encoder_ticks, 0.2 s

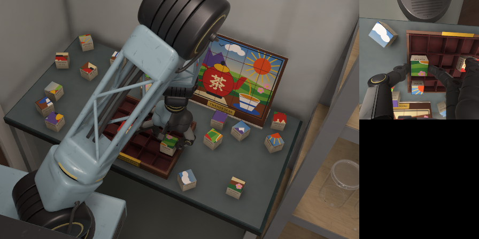R joints 47 32 32 134 -37 23 -66, 493 -142 94, 0 4 -100, 15 99 4, 40, tips 0 -33 176, 30 114 166, 0 31 178, -30 113 166. Torso joints 573. Base. Camera -281 -322 1242, 60 12 -79, 27 -96 6
2585,2409,2407,3569,1631,2313,1293,40,0,-33,176,30,114,166,0,31,178,-30,113,166,573,0,0,2048

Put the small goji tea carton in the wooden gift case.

2564,2425,2382,3569,1611,2295,1307,26,0,-31,176,30,114,166,0,26,177,-30,113,166,573,0,0,2048
